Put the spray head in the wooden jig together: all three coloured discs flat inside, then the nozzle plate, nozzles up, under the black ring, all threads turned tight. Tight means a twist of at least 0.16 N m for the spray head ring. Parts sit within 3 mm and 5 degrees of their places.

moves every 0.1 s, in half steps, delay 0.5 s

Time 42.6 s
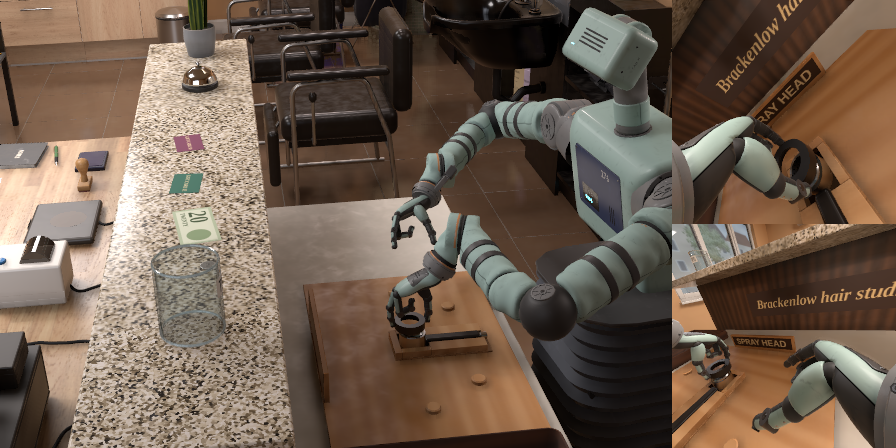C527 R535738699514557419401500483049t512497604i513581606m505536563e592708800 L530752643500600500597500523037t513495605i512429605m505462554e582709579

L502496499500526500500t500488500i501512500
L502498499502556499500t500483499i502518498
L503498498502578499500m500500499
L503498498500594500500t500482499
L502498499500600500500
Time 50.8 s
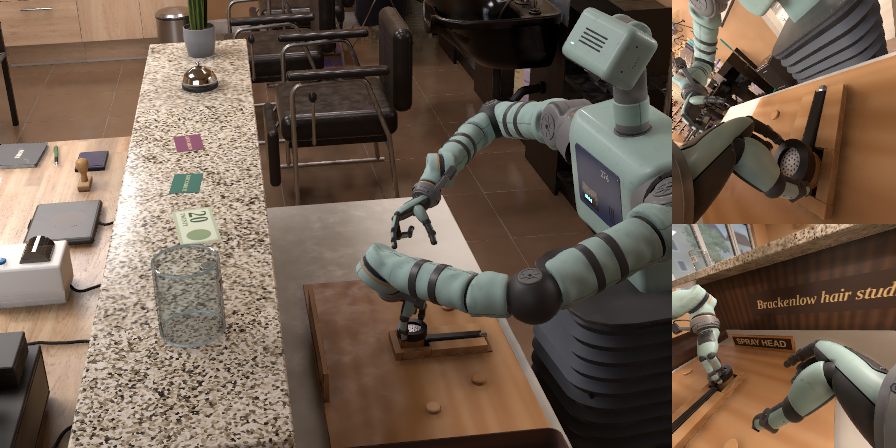C527 R535738699514557419401500483049t512497604i513581606m505536563e592708800 L531755644500600500449500414036t513494605i513429605m505463553e577704585

L502496499500468500500t500501500i500497500
L502498499500444500500t500502500i500497500
L503498498501420502500t500508500i500492500m500501503
L503496498501404502500t500507500m500500505
L503496498500400500500t500504500m500500506
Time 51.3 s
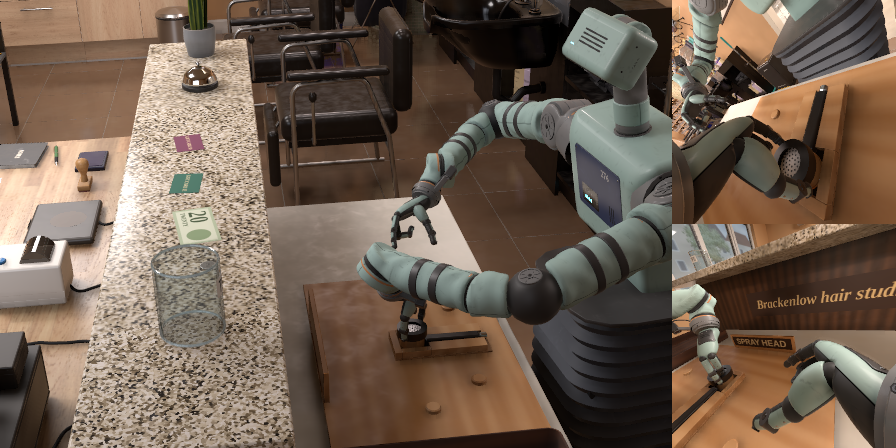C527 R535738699514557419401500483049t512497604i513581606m506536563e592708800 L531755644501600500452500412039t513496605i513428606m505463553e577704585

L502498499500400500500m500500505
L502498499501400502500m500500505
L503498500501398502500
L502496499501398502500
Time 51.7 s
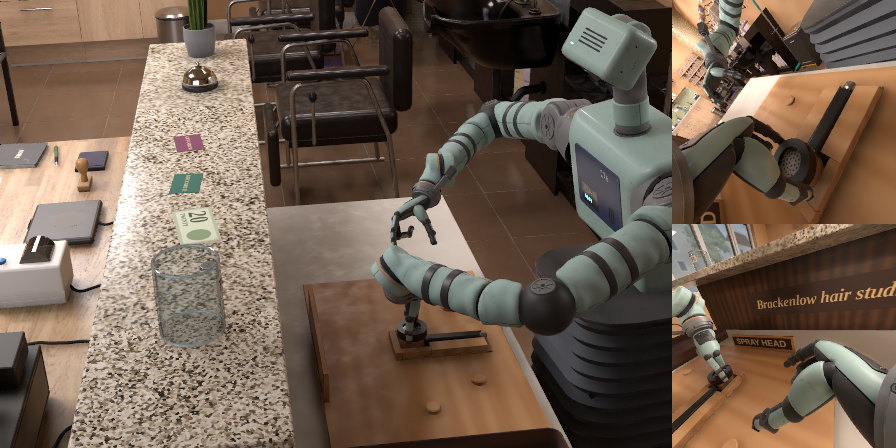C527 R535738699514557419401500483049t512497604i513581606m505536563e592708800 L531755644500600499498499400046t513501605i513422606m505463554e584704573

L499496498501398502500
L499496498500396500500i499500500
L500496500498398501500
L502496499497412502500e462506558
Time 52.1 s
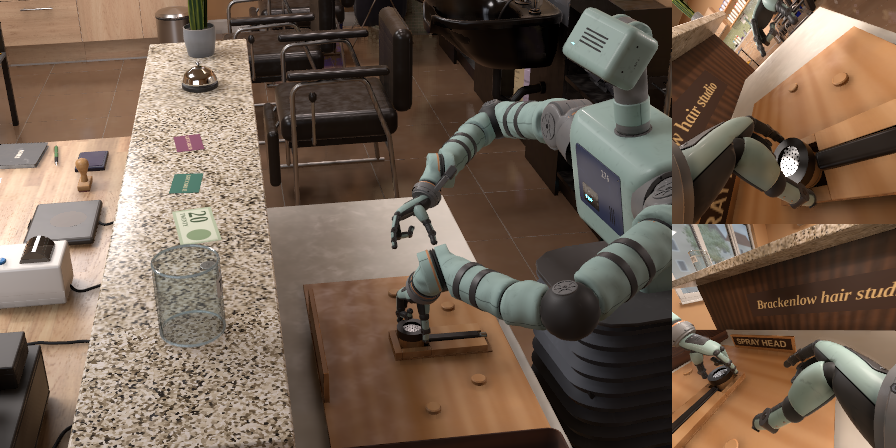C527 R535738699514557419401500483049t512497604i513581606m505536563e592708800 L531755644501600499568499427050t513503605i513419606m505463561e587699567

L502498499497430500500
L500496497497460500500
hold
L503498498498498501500
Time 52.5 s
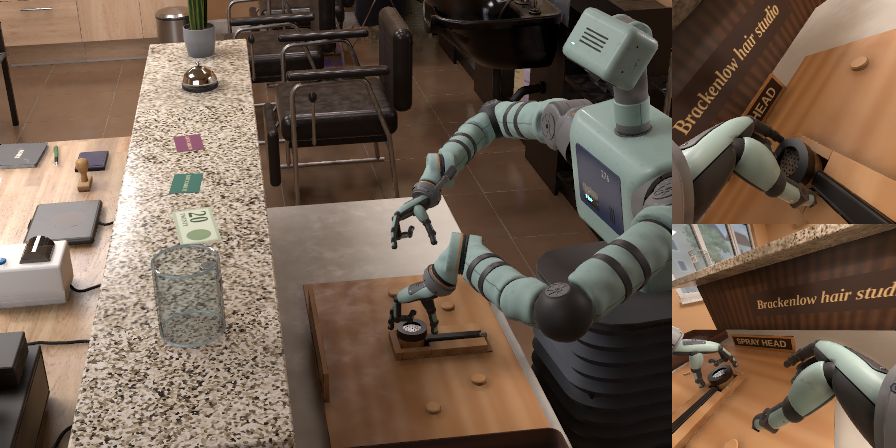C527 R535738698514557419401500483049t512497604i513581606m505536563e592708800 L531755644501600501600499496050t513503605i513418606m505463562e582704575

L503498498
hold
hold
hold
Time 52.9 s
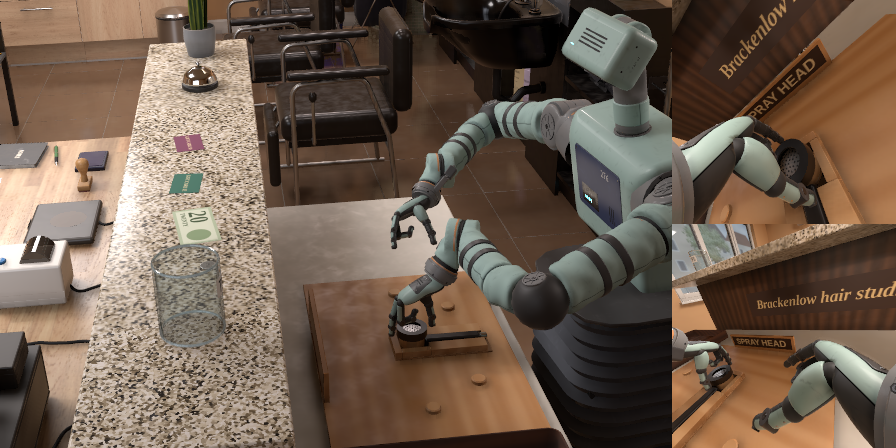C527 R535738699514557419401500483049t512497604i513581606m506536563e592708800 L531755644500600500593500537050t513503605i512418606m505463562e578704582

hold
L503498498
hold
hold
hold
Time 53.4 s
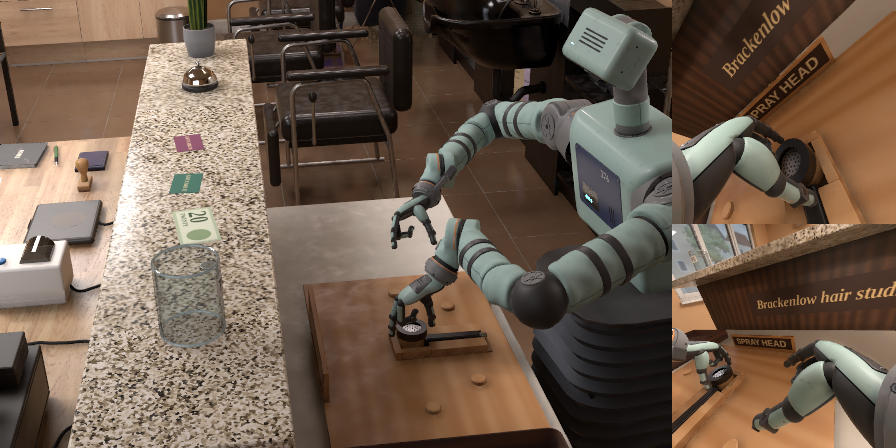C527 R535738699514557419401500483049t512497604i513581606m506536563e592708800 L531755644500600500593500537050t513503605i512418606m505463562e578704582

Lt499496500i500504500
hold
Lt500496500
Lt500496500i500503500
Li500504500
Lt500496500
Li500504500
Lt500497500i500503500
Lt500502500i500499500
Lt500496500i500505500
Lt501489500i501511500m500500497
Lt501483499i502517499
L502498499500514500500
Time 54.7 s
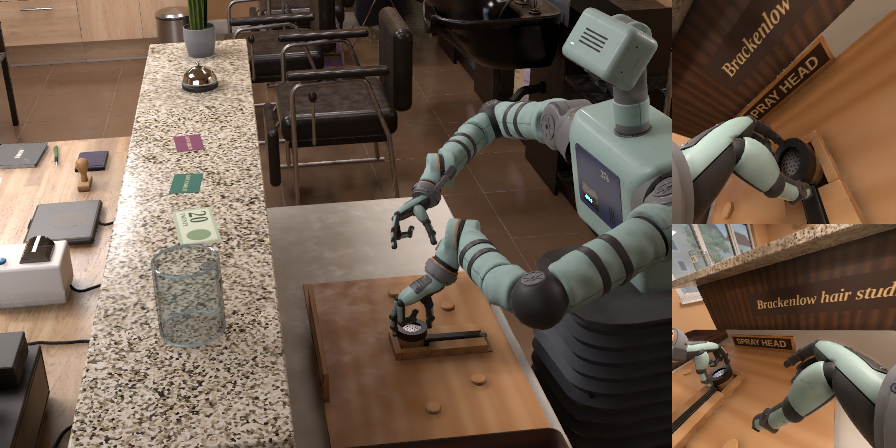C527 R535738699514557419401500483049t512497604i513581606m505536563e592708800 L531755644500600500593500537037t513495605i512427606m505463562e578704582

L502498499502538499500t501483498i501517498m500500497
L502498499502562499500
L502498499500582500500m500500497
L503498500500592500500m500500497
L503498500502596499500
L503498500502596499500
L503496500503596500500t500484499m500500498
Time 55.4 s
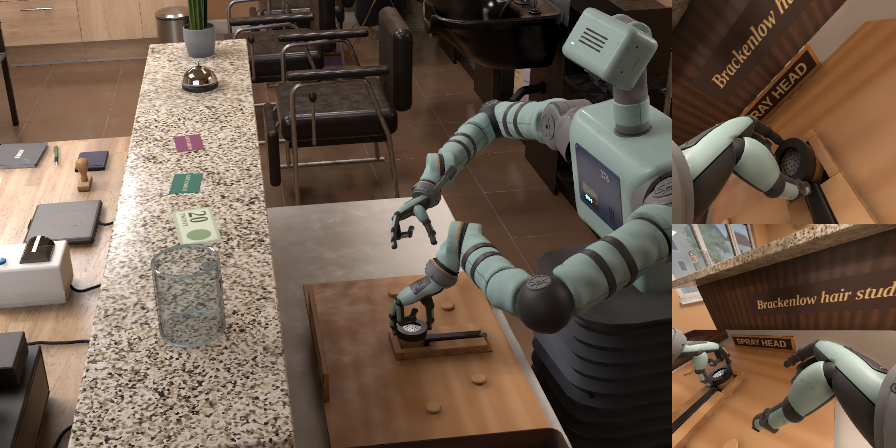C527 R535738699514557419401500483049t512497604i513581606m505536563e592708800 L531755644501600500599499511036t513494604i512428605m505463558e582704576

L503496500502594499500
L502498499500594500500
L500498500501596502500
L503498500500596500500
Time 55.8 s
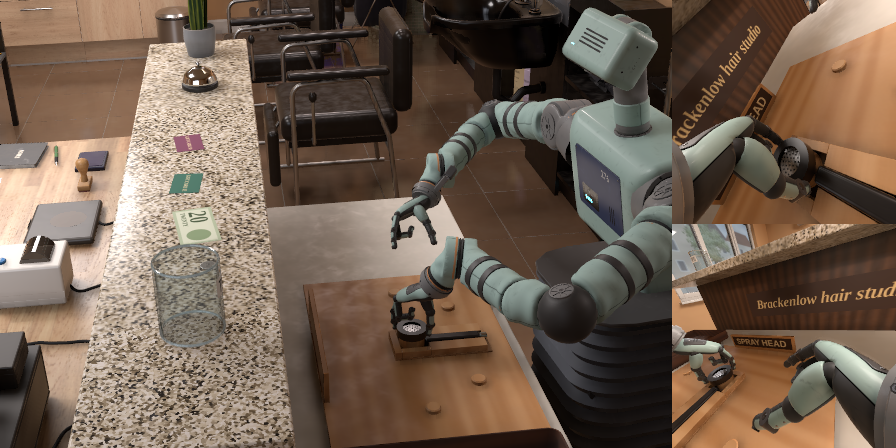C527 R535738698514557419401500483049t512497604i513581606m505536563e592708800 L531755644501600499582499443036t513494604i512428605m506463555e587700568

L503498500500598500500
L503498500500598500500
L504496499500588500500
L504496499500574500500
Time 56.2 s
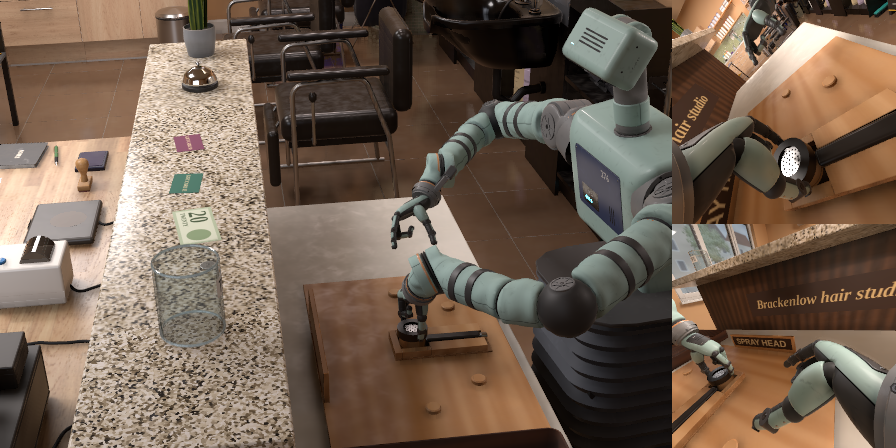C527 R535738699514557419401500483049t512497604i513581606m506536563e592708800 L531755644500600500525500403036t514494604i512428605m506463553e585700570

L504496499498552501500
L504496499498524501500
hold
Lt498483499m500499499
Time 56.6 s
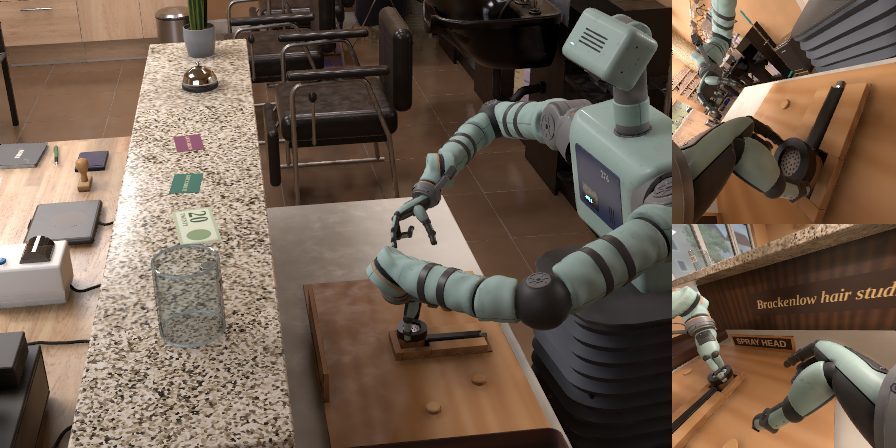C527 R535738699514557419401500483049t512497604i513581606m505536563e592708800 L531755644500600500456501410036t513494605i512428605m506463553e577703583

hold
Lt499492500i501508500
L503496500500498500500t501500500i499500500m500501501
L503496500500496500500t501501500i500499500m500501501
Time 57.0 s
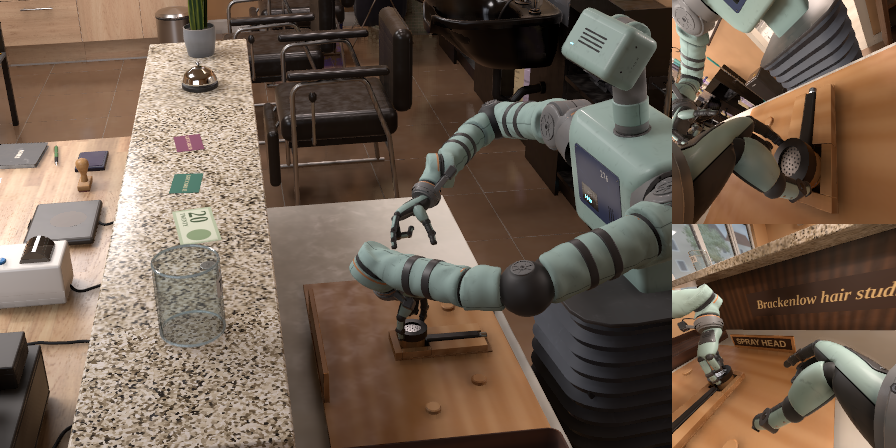C527 R535738699514557419401500483049t512497604i513581606m506536563e592708800 L531755644500600500436500423036t513494605i512428605m506463553e574702589

L503498498500496500500t501501500i500498500
L503498498500482500500t500501500i500498500
L502496499500458500500t501502500i500497500
L502496496500436500500t500508500i500492500m500500503e524500447
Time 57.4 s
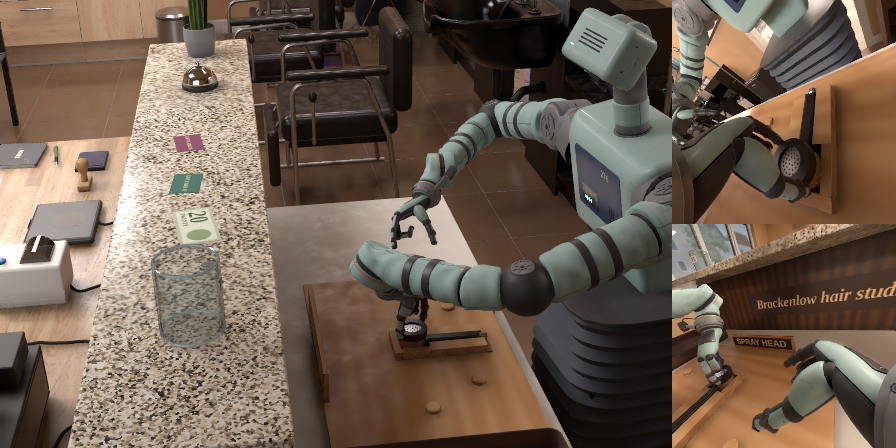C527 R535738699514557419401500483049t512497604i513581606m505536563e592708800 L531755644500600500436500423038t513495605i512428605m506462553e574702589

L502498496500420500500t500507500m500500505
L503498498500410500500t500504500m500501506
L503496498501406502500m500500505
L502496499501406502500t500499500m500500504
